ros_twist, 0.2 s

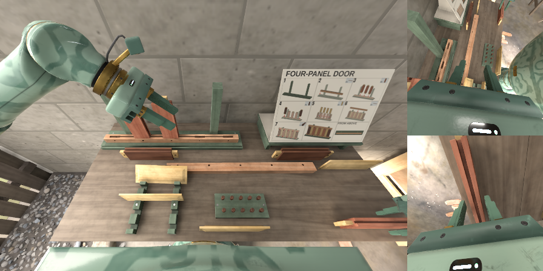R 204 -598 73, 0 0 -100, 100 0 0, 43. L 394 80 359, 1 -71 -71, -100 0 -1, 43. Base. Head 0 51. Camera 145 0 599, 62 0 -78, 0 -100 0

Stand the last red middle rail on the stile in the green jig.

right_twist: {linear: {x: -0.003, y: 0.001, z: -0.069}, angular: {x: 0.00, y: 0.00, z: 0.00}}
right_gripper: {position: 0.043}
left_twist: {linear: {x: 0.000, y: 0.000, z: 0.000}, angular: {x: 0.00, y: 0.00, z: 0.00}}
left_gripper: {position: 0.043}
cmd_vel: {linear: {x: 0.000, y: 0.000}, angular: {z: 0.00}}
head: {pan: 0.00, tilt: 0.00}
